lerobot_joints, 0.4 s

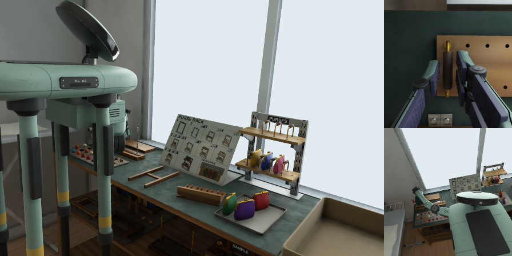R joints -69 89 72 39 94 84 31, 760 534 852, 34 0 -94, -1 -100 0, 21. Torso joints 598. Base. Camera -484 -941 1354, 78 58 -23, 61 -79 6
{"j1.pos": -68.5, "j2.pos": 89.4, "j3.pos": 71.8, "j4.pos": 39.2, "j5.pos": 94.4, "j6.pos": 83.7, "j7.pos": 30.9, "grip.pos": 17, "t1.pos": 597.9, "forward.pos": 0.0, "left.pos": 0.0, "turn_left.pos": 0.0}

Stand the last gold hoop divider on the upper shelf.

{"j1.pos": -68.7, "j2.pos": 89.0, "j3.pos": 71.9, "j4.pos": 39.5, "j5.pos": 94.5, "j6.pos": 83.4, "j7.pos": 30.9, "grip.pos": 17, "t1.pos": 597.9, "forward.pos": -0.1, "left.pos": -0.2, "turn_left.pos": 0.0}
